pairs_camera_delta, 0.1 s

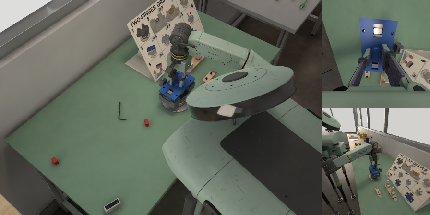R 68 -110 1374, -1 60 80, -83 -45 33, 26. Base. Camera 1173, 0 -60 -80

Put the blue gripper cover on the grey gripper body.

position x=+0 y=+2 z=+3 grip=-11 | base forward=+0 left=+0 turn_left=+0.0
